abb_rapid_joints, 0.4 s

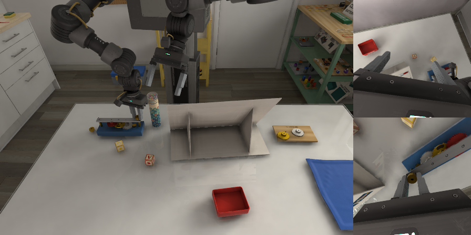R joints 83 4 -125 100 -56 -12 11, 418 -71 93, 0 0 -100, -13 -99 0, 25. L joints 102 24 -102 127 -74 -31 -7, 530 116 349, 56 -17 -81, -30 -95 0, 110. Torso joints 827. Base. Camera 1126 356 758, -72 -24 -65, -27 96 -5
T_ROB_R: MoveAbsJ [83.5,3.9,-125.1,99.7,-55.7,-12.0,11.5], vmax, fine, tool0;
T_ROB_R: g_MoveTo 24.7;
T_ROB_L: MoveAbsJ [101.9,24.4,-101.6,126.8,-74.4,-30.9,-6.8], vmax, fine, tool0;
T_ROB_L: g_MoveTo 110.0;
Set_torso [826.7];
Set_base [0.0,0.0,0.0];

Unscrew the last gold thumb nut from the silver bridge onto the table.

T_ROB_R: MoveAbsJ [84.2,3.9,-125.6,100.4,-55.3,-11.7,6.4], vmax, fine, tool0;
T_ROB_R: g_MoveTo 20.8;
T_ROB_L: MoveAbsJ [101.9,24.4,-101.6,126.8,-74.4,-30.9,-6.7], vmax, fine, tool0;
